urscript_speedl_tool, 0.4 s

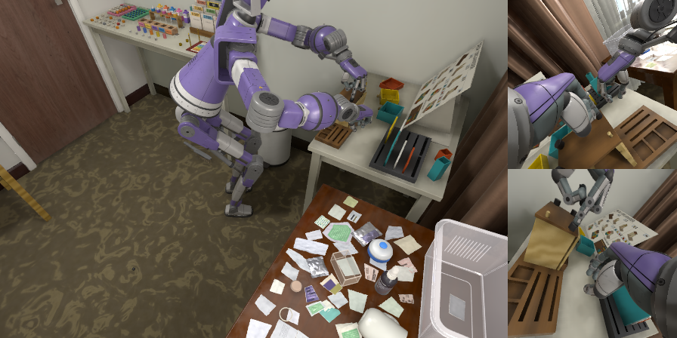R 384 746 902, 21 97 15, 81 -26 53, 18, tips 15 30 124, 24 63 125, 6 63 126, -10 40 66. L 371 673 1006, 9 96 -25, -64 25 73, 0, tips 21 -44 80, 18 -48 125, 6 -44 74, -10 -41 66. Base. Camera 1590, -2 74 68, 100 3 0

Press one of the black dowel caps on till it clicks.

speedl(in_tool([0.000, 0.000, 0.000, 0.00, 0.00, 0.00]), a=5) # right
rq_move(207) # right
set_thumb([0.000, 0.000, 0.000]) # right
set_index([0.000, 0.000, 0.000]) # right
set_middle([0.000, 0.000, 0.000]) # right
set_ring([0.000, 0.000, 0.000]) # right
speedl(in_tool([-0.009, 0.016, 0.048, -0.07, 0.00, -0.02]), a=5) # left
rq_move(255) # left
set_thumb([0.000, 0.000, 0.000]) # left
set_index([0.000, 0.000, 0.000]) # left
set_middle([0.000, 0.000, 0.000]) # left
set_ring([0.000, 0.000, 0.000]) # left
set_base([0.000, 0.000, 0.000])
